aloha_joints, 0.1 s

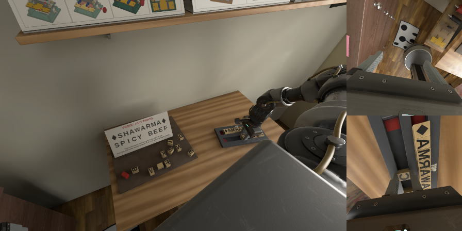R joints 77 85 -127 88 -36 0 -152, 287 -664 39, 6 -2 -100, 91 -42 6, 29. L joints -59 141 26 128 -42 -5 163, 398 345 204, 0 0 -100, 0 -100 0, 110. Torso joints 849. Base. Head -35 47. Camera 114 -46 744, 56 -39 -73, -57 -82 0
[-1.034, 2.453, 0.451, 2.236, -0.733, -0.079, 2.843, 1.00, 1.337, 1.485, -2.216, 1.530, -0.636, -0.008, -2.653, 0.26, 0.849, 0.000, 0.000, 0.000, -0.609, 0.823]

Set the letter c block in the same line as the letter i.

[-1.031, 2.451, 0.450, 2.242, -0.734, -0.083, 2.845, 1.00, 1.332, 1.448, -2.217, 1.477, -0.682, 0.042, -2.641, 0.19, 0.848, 0.000, 0.000, -0.001, -0.609, 0.823]
